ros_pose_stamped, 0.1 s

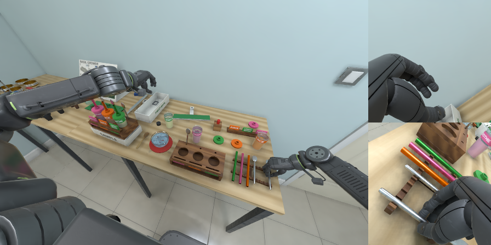R 506 -272 20, -9 1 -100, 7 100 0, 4, tips 13 32 104, 20 48 105, 5 48 105, -8 33 50, -18 33 45. L 548 320 347, 52 -1 -86, -86 -1 -52, 20, tips 12 -23 105, 20 -56 105, 5 -56 105, -8 -34 56, -18 -33 50. Base. Head 19 43. Camera 132 27 600, 69 24 -68, 33 -95 0
right_pose: {position: {x: 0.5065, y: -0.2724, z: 0.0200}, orientation: {x: -0.035, y: -0.998, z: -0.003, w: 0.043}}
right_gripper: {position: 0.0038}
right_thumb: {thumb_x: 0.0126, thumb_y: 0.0318, thumb_z: 0.1042}
right_index: {index_x: 0.0198, index_y: 0.0483, index_z: 0.1055}
right_middle: {middle_x: 0.0052, middle_y: 0.0482, middle_z: 0.1051}
right_ring: {ring_x: -0.0082, ring_y: 0.0332, ring_z: 0.0502}
right_little: {little_x: -0.0176, little_y: 0.0328, little_z: 0.0453}
left_pose: {position: {x: 0.5483, y: 0.3202, z: 0.3468}, orientation: {x: -0.684, y: 0.679, z: -0.193, w: 0.187}}
left_gripper: {position: 0.0204}
left_thumb: {thumb_x: 0.0125, thumb_y: -0.0227, thumb_z: 0.1048}
left_index: {index_x: 0.0199, index_y: -0.0559, index_z: 0.1054}
left_middle: {middle_x: 0.0051, middle_y: -0.0555, middle_z: 0.1049}
left_ring: {ring_x: -0.0082, ring_y: -0.0341, ring_z: 0.0555}
left_little: {little_x: -0.0180, little_y: -0.0331, little_z: 0.0499}
base: {forward: 0.0000, left: 0.0000, turn_left: 0.000}
head: {pan: 0.333, tilt: 0.750}

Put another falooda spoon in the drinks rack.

right_pose: {position: {x: 0.5065, y: -0.2724, z: 0.0201}, orientation: {x: -0.035, y: -0.998, z: -0.003, w: 0.043}}
right_gripper: {position: 0.0000}
right_thumb: {thumb_x: 0.0135, thumb_y: 0.0401, thumb_z: 0.1013}
right_index: {index_x: 0.0189, index_y: 0.0434, index_z: 0.1036}
right_middle: {middle_x: 0.0050, middle_y: 0.0440, middle_z: 0.1032}
right_ring: {ring_x: -0.0083, ring_y: 0.0333, ring_z: 0.0491}
right_little: {little_x: -0.0167, little_y: 0.0336, little_z: 0.0443}
left_pose: {position: {x: 0.5483, y: 0.3201, z: 0.3468}, orientation: {x: -0.684, y: 0.679, z: -0.193, w: 0.187}}
left_gripper: {position: 0.0208}
left_thumb: {thumb_x: 0.0125, thumb_y: -0.0228, thumb_z: 0.1048}
left_index: {index_x: 0.0201, index_y: -0.0562, index_z: 0.1054}
left_middle: {middle_x: 0.0051, middle_y: -0.0556, middle_z: 0.1049}
left_ring: {ring_x: -0.0082, ring_y: -0.0343, ring_z: 0.0558}
left_little: {little_x: -0.0173, little_y: -0.0323, little_z: 0.0491}
base: {forward: 0.0000, left: -0.0002, turn_left: 0.000}
